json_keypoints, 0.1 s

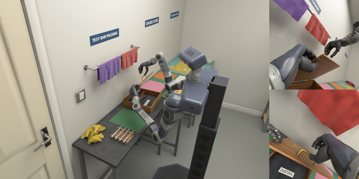R 565 -307 1125, 16 2 -99, 98 12 16, 27, tips 15 26 125, 21 68 125, 4 68 125, -13 69 122, -27 70 110. L 538 -171 1055, 12 -99 0, -76 -9 -64, 4, tips 15 -35 124, 21 -54 125, 4 -54 125, -13 -55 121, -29 -56 109. Base. Camera -173 1129 1831, 44 -76 -48, -86 -50 1
{"right": {"points": [546.1, -309.2, 1243.1, 542.1, -309.4, 1120.9, 588.2, -303.9, 1128.5], "thumb": [15.1, 25.7, 124.8], "index": [20.8, 67.6, 125.3], "middle": [4.1, 67.9, 125.0], "ring": [-12.9, 68.5, 121.7], "little": [-27.3, 70.4, 109.5]}, "left": {"points": [523.4, -51.5, 1054.8, 528.5, -171.7, 1047.0, 546.8, -169.5, 1062.4], "thumb": [15.3, -35.0, 123.8], "index": [20.9, -53.6, 125.0], "middle": [3.5, -54.4, 125.3], "ring": [-12.7, -55.1, 121.3], "little": [-28.5, -55.8, 108.8]}, "base": [0.0, 0.0, 0.000]}

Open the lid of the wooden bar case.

{"right": {"points": [524.2, -309.5, 1251.5, 528.8, -309.4, 1129.1, 576.2, -303.7, 1140.7], "thumb": [15.1, 24.2, 124.3], "index": [20.7, 68.6, 125.3], "middle": [4.1, 69.8, 125.0], "ring": [-12.9, 70.4, 121.7], "little": [-27.3, 72.0, 109.5]}, "left": {"points": [523.4, -51.6, 1054.9, 530.1, -171.7, 1048.4, 545.4, -169.8, 1061.2], "thumb": [16.3, -44.6, 121.0], "index": [20.9, -48.6, 124.0], "middle": [4.5, -51.4, 123.3], "ring": [-12.3, -53.4, 121.2], "little": [-28.0, -55.2, 108.6]}}
